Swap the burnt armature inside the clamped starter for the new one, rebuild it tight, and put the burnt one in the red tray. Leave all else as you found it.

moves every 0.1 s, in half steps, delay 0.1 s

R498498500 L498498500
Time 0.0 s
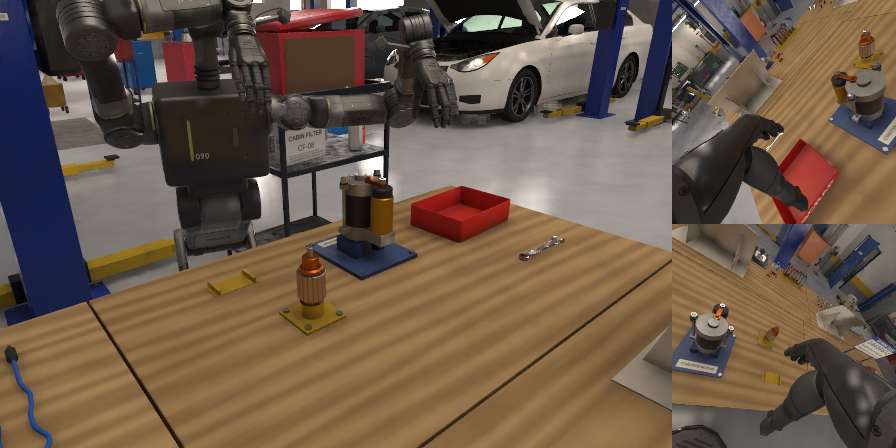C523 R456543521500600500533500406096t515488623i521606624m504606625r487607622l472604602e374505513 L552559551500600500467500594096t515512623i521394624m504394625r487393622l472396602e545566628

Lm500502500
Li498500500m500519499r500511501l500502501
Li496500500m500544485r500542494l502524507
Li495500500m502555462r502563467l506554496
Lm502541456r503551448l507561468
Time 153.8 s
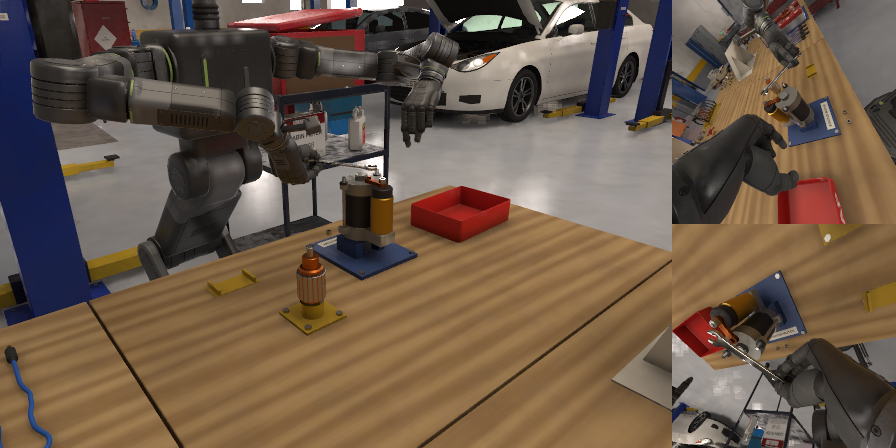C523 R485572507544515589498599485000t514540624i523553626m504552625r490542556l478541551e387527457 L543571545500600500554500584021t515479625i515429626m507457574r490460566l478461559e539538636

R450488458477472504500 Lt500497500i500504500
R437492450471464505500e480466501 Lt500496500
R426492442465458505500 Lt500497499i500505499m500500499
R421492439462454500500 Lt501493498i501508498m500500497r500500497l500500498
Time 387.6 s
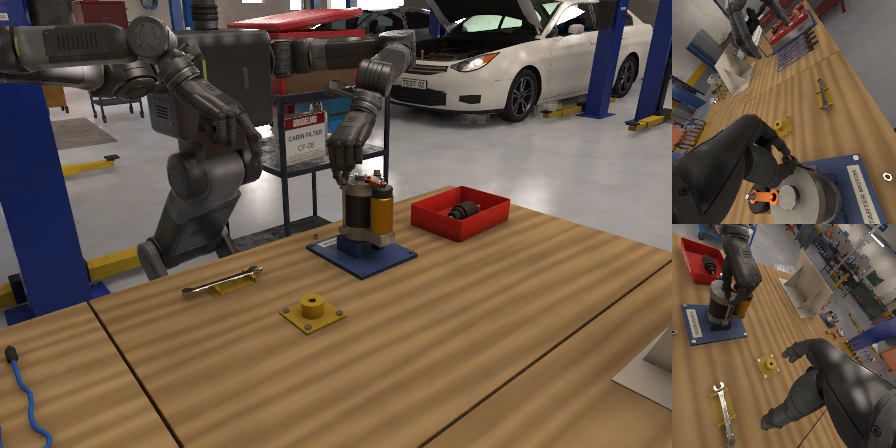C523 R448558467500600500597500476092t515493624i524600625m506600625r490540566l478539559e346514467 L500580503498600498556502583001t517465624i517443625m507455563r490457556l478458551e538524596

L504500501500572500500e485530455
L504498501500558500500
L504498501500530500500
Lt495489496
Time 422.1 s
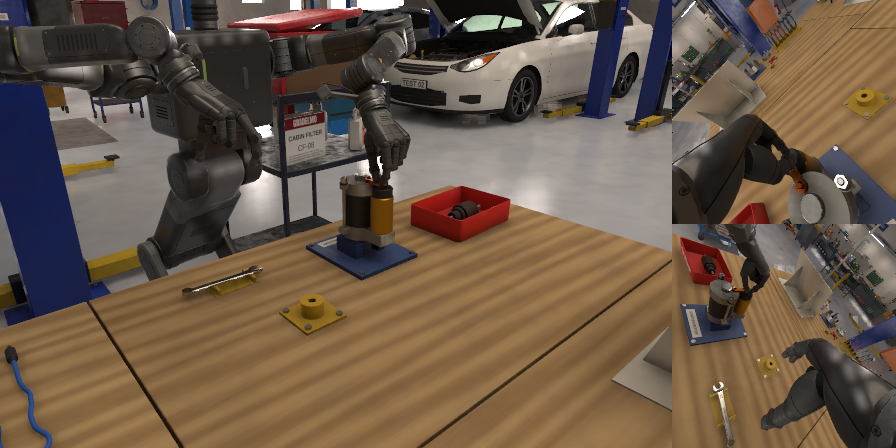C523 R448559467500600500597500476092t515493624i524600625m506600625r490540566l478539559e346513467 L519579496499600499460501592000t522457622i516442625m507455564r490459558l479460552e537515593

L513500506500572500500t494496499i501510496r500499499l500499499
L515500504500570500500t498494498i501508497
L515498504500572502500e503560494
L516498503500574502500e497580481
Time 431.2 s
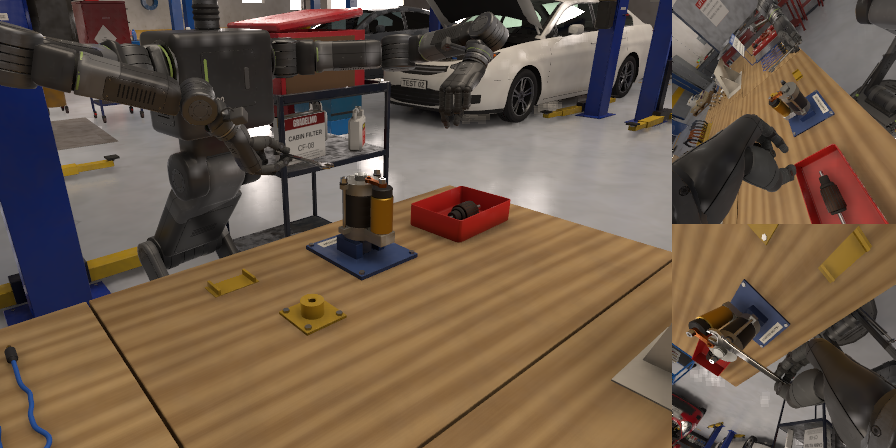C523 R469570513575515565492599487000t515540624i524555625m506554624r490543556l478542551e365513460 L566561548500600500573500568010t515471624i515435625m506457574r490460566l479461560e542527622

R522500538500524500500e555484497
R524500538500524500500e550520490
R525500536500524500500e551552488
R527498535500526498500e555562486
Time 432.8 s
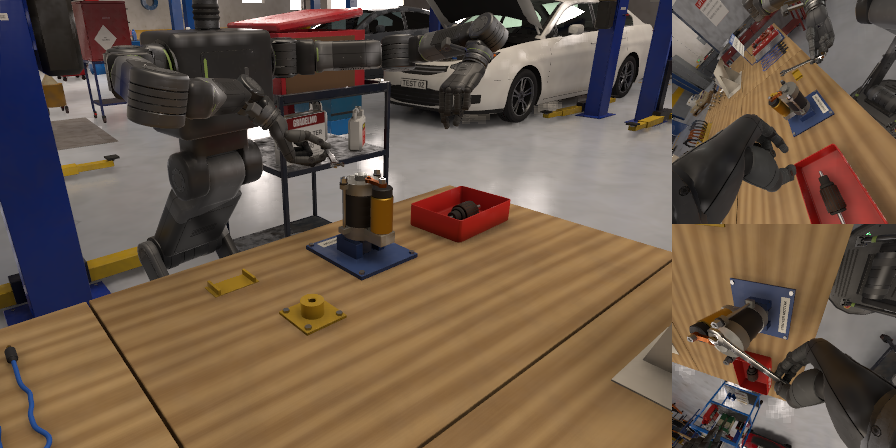C523 R490574537599513511488599493000t515540624i524555625m506554624r490543556l478542551e421532466 L566561548500600500573500568010t515471624i515435625m506457574r490460566l479461560e542527622

R494516497500496502500
R493522495499494504500
R493524495501492504500
R495518495501494504500
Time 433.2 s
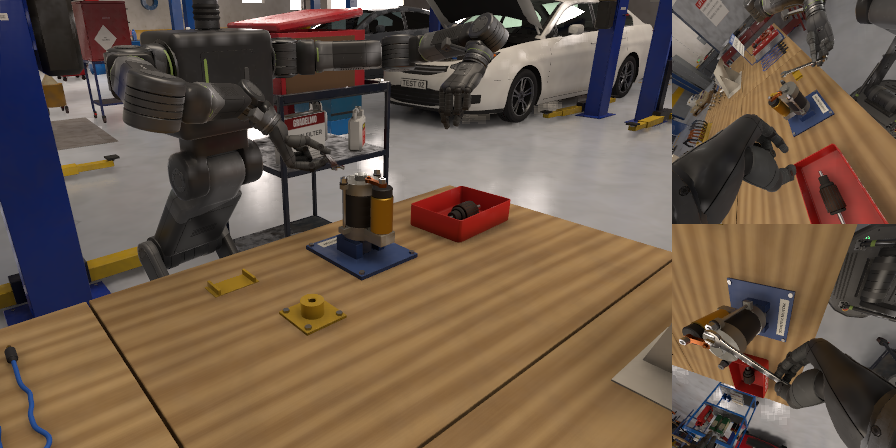C523 R490578536598515514486599492000t515540623i524554624m506554624r490543556l478542551e419533465 L566561548500600500573500568010t515471624i515435625m506457574r490460566l479461560e542527622

R499508494
R503500494e498492498
R503498494e500492500
R501498496e498494498
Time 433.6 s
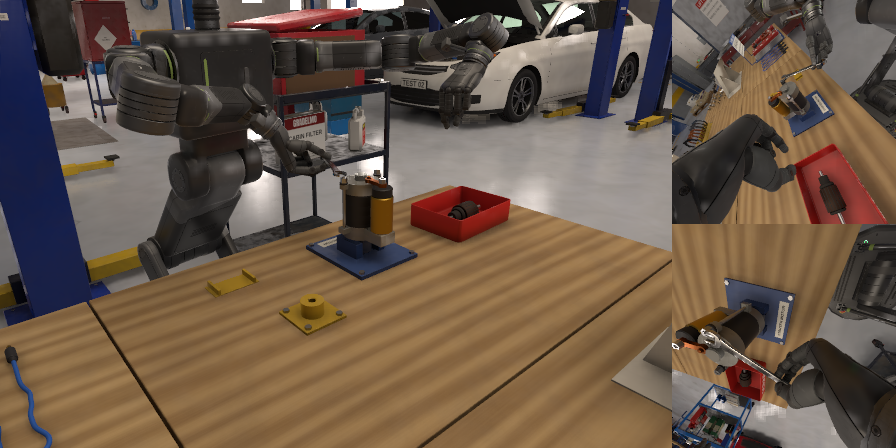C523 R491580535597516516485599493000t515540623i524554624m506554624r490543556l478542551e417534464 L566561548500600500573500568010t515471624i515435625m506457574r490460566l479461560e542527622

R497498493e494496497
hold
R499498496
hold
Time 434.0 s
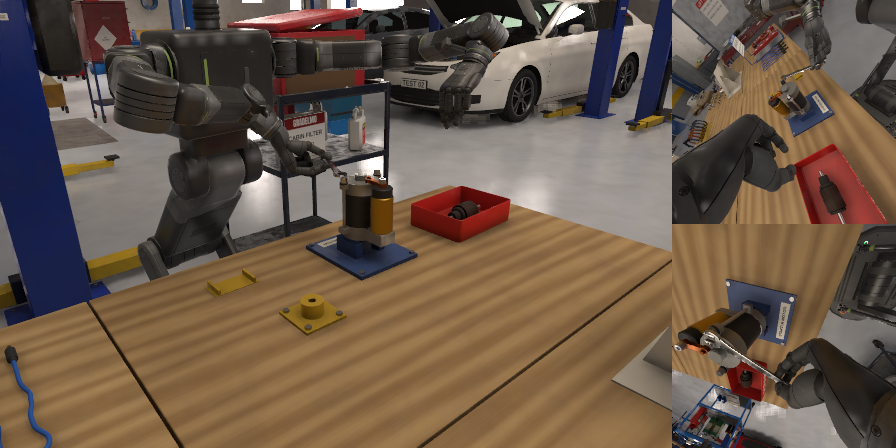C523 R491580534597516516485599493000t515540623i524554624m506554624r490543556l478542551e416533464 L566561548500600500573500568010t515471624i515435625m506457574r490460566l479461560e542527622

hold
hold
Rt500513495i498493497m500496497
hold
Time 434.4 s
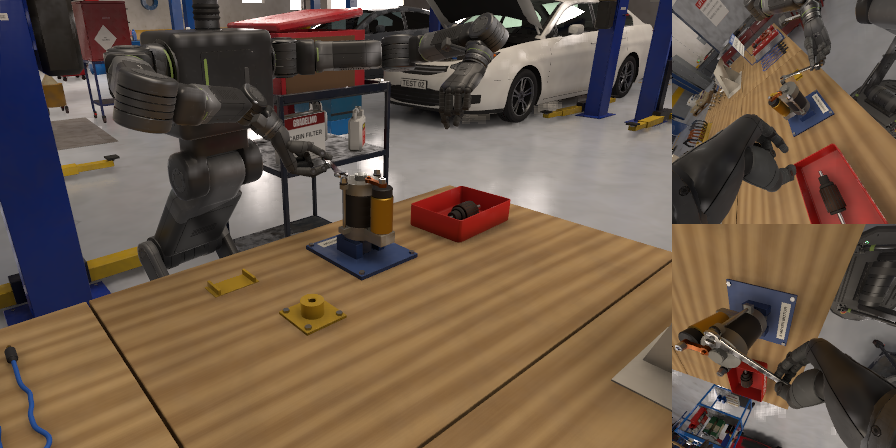C523 R491580534597516516485599493000t515540623i524554624m506554624r490543556l478542551e416533464 L566561548500600500573500568010t515471624i515435625m506457574r490460566l479461560e542527622

R496496499
hold
R496498499
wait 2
R493498505
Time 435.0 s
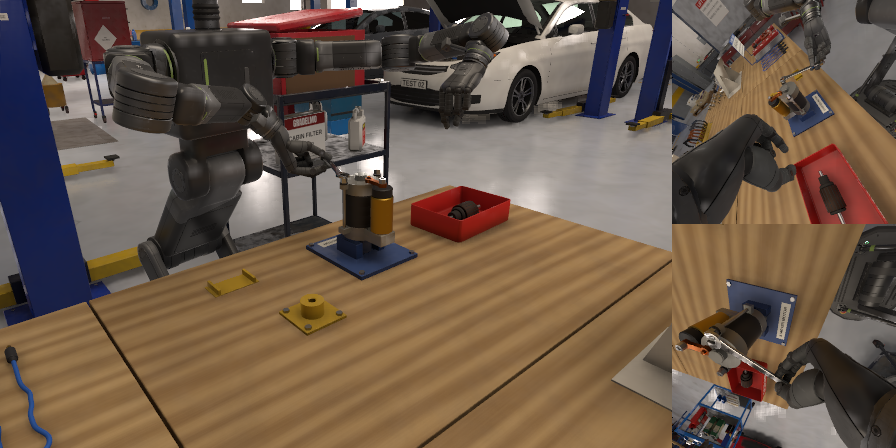C523 R491580534597516516485599493000t515540623i523555625m507555624r490543556l478542551e416533464 L566561548500600500573500568010t515471624i515435625m506457574r490460566l479461560e542527622

R490496511
R490496515
R490496513
R493498507
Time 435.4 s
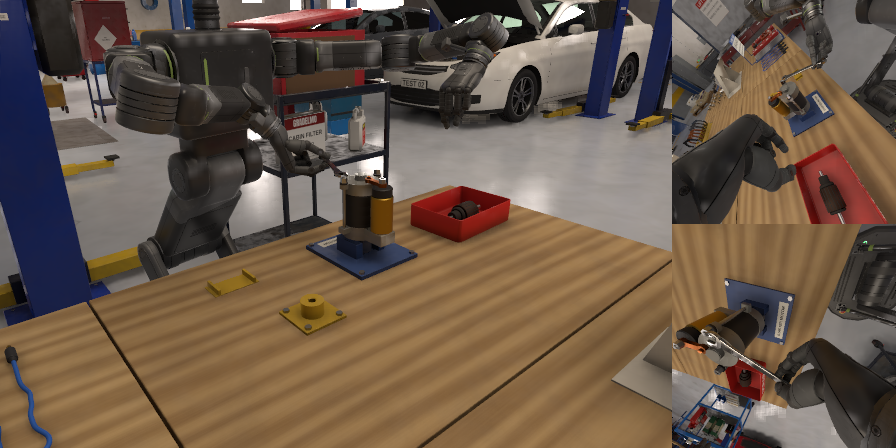C523 R490580536597516516485599492000t515540623i523555625m507554624r490543556l478542551e417533464 L566561548500600500573500568010t515471624i515435625m506457574r490460566l479461560e542527622

hold
hold
hold
R498496500503502496500
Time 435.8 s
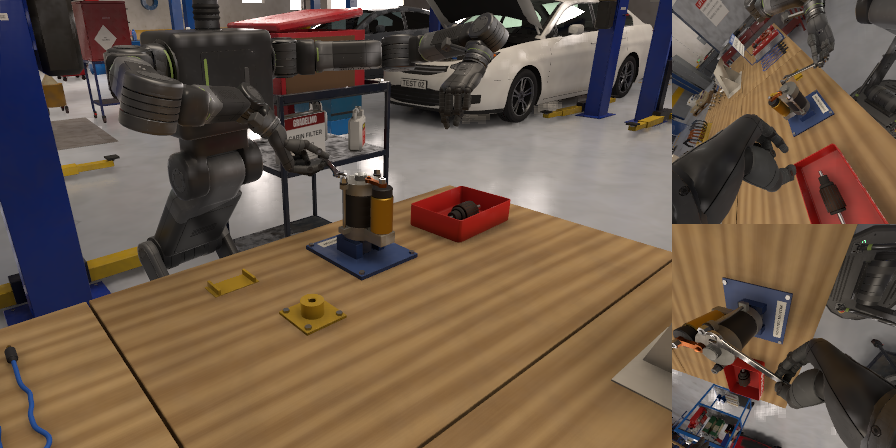C523 R489580537597516516485599493000t515540623i523555625m507554624r490543556l478542551e418534465 L566561548500600500573500568010t515471624i515435625m506457574r490460566l479461560e542527622

R500496500505504495500
R500496498505506495500
R500498498505506495500
R501498496
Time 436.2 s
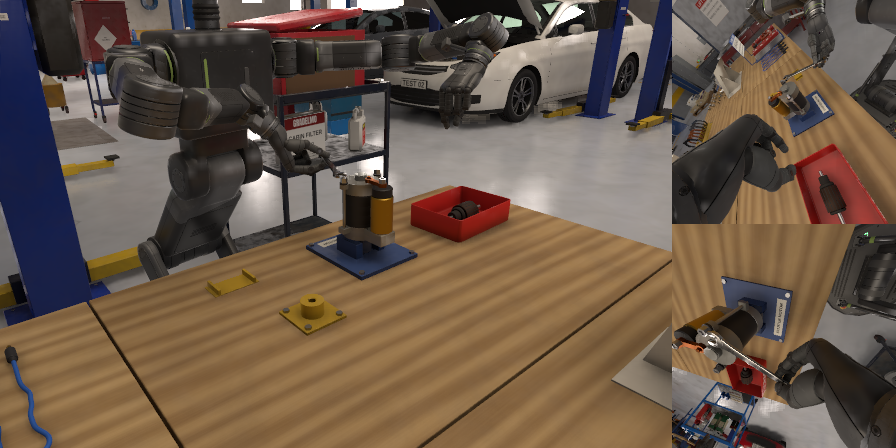C523 R490579537598513514487599496000t515540623i523555625m507554624r490543556l478542551e417536465 L566561548500600500573500568010t515471624i515435625m506457574r490460566l479461560e542527622

R501498494
R503498492500500500500
R503498494
R499498496
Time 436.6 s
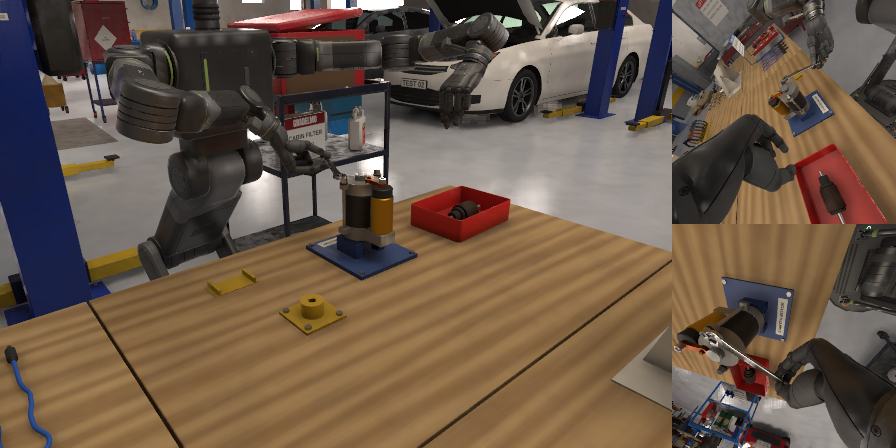C523 R491579535599512513489599497000t515540623i523555625m507554624r490543556l478542551e416537464 L566561548500600500573500568010t515471624i515435625m506457574r490460566l479461560e542527622

R497498495
R497498495
R501498496
hold
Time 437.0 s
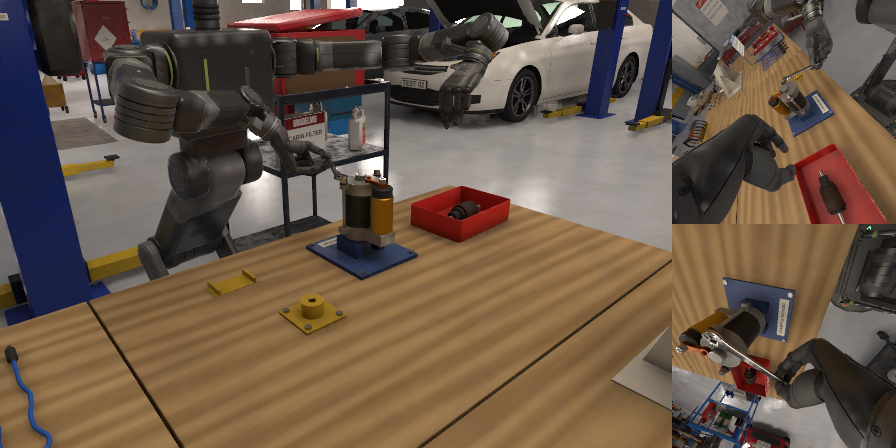C523 R491579534599512513489599497000t515540623i523555625m507554624r490543556l478542551e415537464 L566561548500600500573500568010t515471624i515435625m506457574r490460566l479461560e542527622

hold
hold
hold
R499500494e497490495
R506502489500502498500
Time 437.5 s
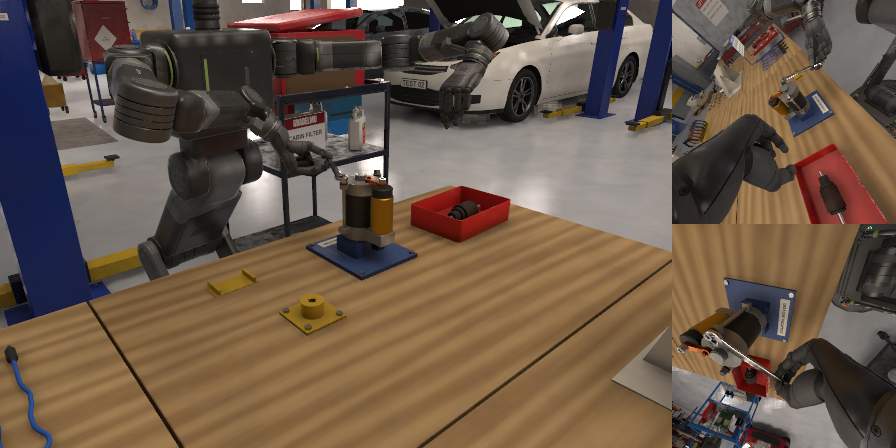C523 R491579534599512513489599497000t515540623i523555625m507554624r490543556l478542551e415537464 L566561548500600500573500568010t515471624i515435625m506457574r490460566l479461560e542527622

R517502495500512498500
R521500505500522500500
R515498508498518500500
R505496505
